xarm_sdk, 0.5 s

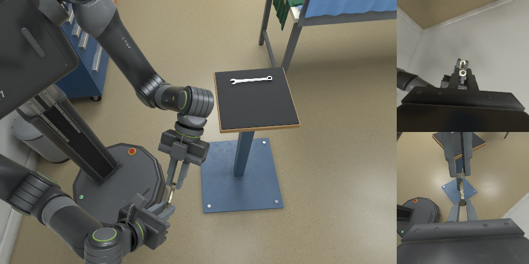R 548 31 157, -7 70 -71, 97 20 11, 16. L 531 87 208, 22 -69 -69, 95 32 -2, 16. Camera 751 -19 824, -38 35 -86, 74 67 -5
right.set_servo_cartesian([547.9, 31.1, 157.2, 171.3, -43.7, 107.9])
right.set_gripper_position(121)
left.set_servo_cartesian([531.1, 86.7, 207.6, -178.1, 46.0, 110.2])
left.set_gripper_position(123)

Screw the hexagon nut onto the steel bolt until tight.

right.set_servo_cartesian([547.8, 31.3, 157.3, 171.3, -43.7, 107.9])
right.set_gripper_position(2)
left.set_servo_cartesian([533.0, 81.9, 202.0, -177.3, 46.0, 111.3])
left.set_gripper_position(2)
